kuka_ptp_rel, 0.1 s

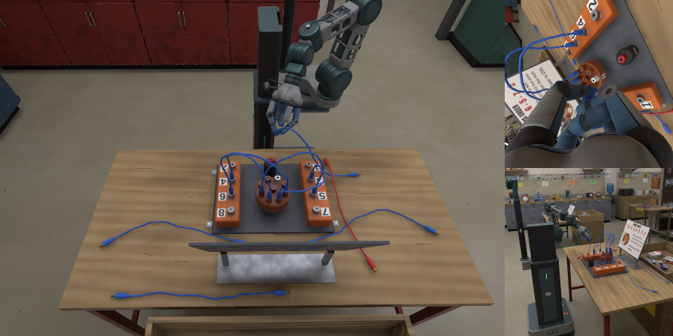R joints 75 78 -20 136 -27 28 -140, -142 -436 270, -27 -58 -77, 94 1 -34, 10, tips 0 -12 158, -15 0 130, 0 17 157, 23 0 97. Torso joints 570. Base. Camera -252 -1186 990, 1 62 -78, 100 -2 0

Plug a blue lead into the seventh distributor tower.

GRIP(0.0)
